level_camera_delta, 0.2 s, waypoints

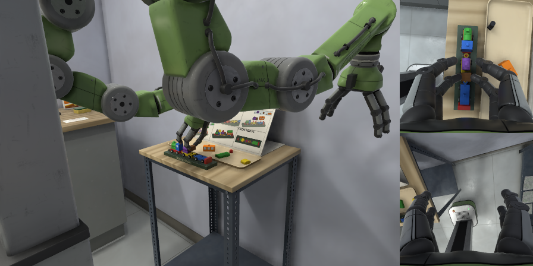R 399 184 691, 3 99 16, 56 12 -82, 126, tips 18 -74 147, 18 74 147, -18 74 147, -18 -74 147. L -52 316 962, -34 88 32, 68 -1 73, 32, tips 18 24 147, 18 -24 147, -18 -16 145, -18 16 145. Base. Camera 389, -1 28 96, 100 4 0

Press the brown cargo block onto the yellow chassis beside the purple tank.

R500500500 L500503500500500500499m500516493r500484493 B500500500
